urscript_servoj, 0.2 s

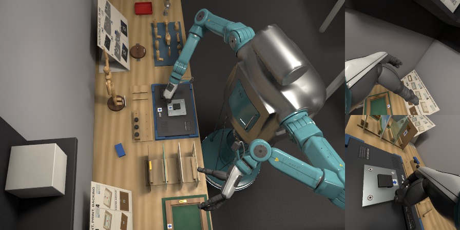R joints 11 67 -50 107 38 -25 19, 360 -309 54, 1 0 -100, 86 51 1, 13, tips 16 27 124, 15 65 125, 6 45 69. L joints -16 120 45 125 65 -72 156, 510 310 609, 79 -37 -49, -37 -92 11, 96, tips 15 12 123, 21 -106 124, 4 -106 125. Torso joints 391. Base. Camera 705 472 1591, -19 -40 -90, -92 38 3
servoj([0.1972, 1.1722, -0.8772, 1.8740, 0.6648, -0.4313, 0.3240]) # right
rq_move(220) # right
set_thumb([0.016, 0.027, 0.124]) # right
set_index([0.015, 0.065, 0.125]) # right
set_middle([0.006, 0.045, 0.069]) # right
servoj([-0.2763, 2.0954, 0.7924, 2.1783, 1.1305, -1.2509, 2.7175]) # left
rq_move(0) # left
set_thumb([0.015, 0.012, 0.123]) # left
set_index([0.021, -0.106, 0.124]) # left
set_middle([0.004, -0.106, 0.125]) # left
set_torso([0.391])
set_base([0.000, 0.000, 0.0000])

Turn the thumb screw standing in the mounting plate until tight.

servoj([0.1971, 1.1722, -0.8766, 1.8741, 0.6643, -0.4327, 0.3246]) # right
rq_move(210) # right
set_thumb([0.011, 0.025, 0.124]) # right
set_index([0.020, 0.068, 0.125]) # right
set_base([0.000, 0.000, 0.0001])
